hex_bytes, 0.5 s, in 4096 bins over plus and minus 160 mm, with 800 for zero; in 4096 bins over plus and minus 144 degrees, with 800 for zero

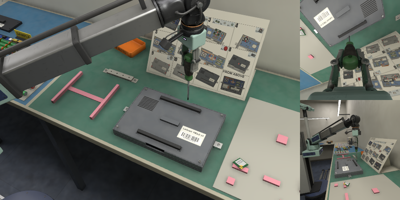R 93 600 694, 0 100 0, -57 0 82, 31. Base. Camera 820, -4 74 67, 100 6 0

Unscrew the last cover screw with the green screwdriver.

ACBB08809807803B68C62800800800
